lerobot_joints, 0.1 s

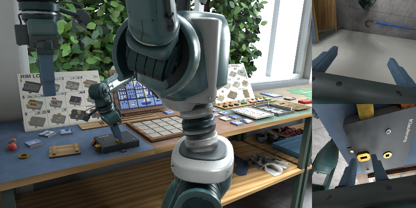R joints 67 40 -96 114 -104 97 32, 306 -184 59, -25 -26 -93, 72 -70 0, 32. L joints 18 128 4 137 133 -79 78, 252 299 359, -1 -1 -100, -64 76 0, 110. Torso joints 446. Base. Camera -84 737 452, 24 -94 -25, -97 -25 2
{"right_j1.pos": 67.1, "right_j2.pos": 40.0, "right_j3.pos": -96.5, "right_j4.pos": 114.5, "right_j5.pos": -104.1, "right_j6.pos": 96.5, "right_j7.pos": 31.7, "right_grip.pos": 29, "left_j1.pos": 17.7, "left_j2.pos": 128.3, "left_j3.pos": 3.9, "left_j4.pos": 137.0, "left_j5.pos": 133.0, "left_j6.pos": -79.3, "left_j7.pos": 77.8, "left_grip.pos": 100, "t1.pos": 445.5, "forward.pos": 0.0, "left.pos": 0.0, "turn_left.pos": 0.0}

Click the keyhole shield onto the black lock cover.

{"right_j1.pos": 66.0, "right_j2.pos": 45.2, "right_j3.pos": -95.8, "right_j4.pos": 120.2, "right_j5.pos": -109.3, "right_j6.pos": 90.8, "right_j7.pos": 32.0, "right_grip.pos": 29, "left_j1.pos": 17.7, "left_j2.pos": 128.3, "left_j3.pos": 3.9, "left_j4.pos": 137.0, "left_j5.pos": 133.1, "left_j6.pos": -79.3, "left_j7.pos": 77.9, "left_grip.pos": 100, "t1.pos": 445.5, "forward.pos": 0.0, "left.pos": 0.0, "turn_left.pos": 0.0}
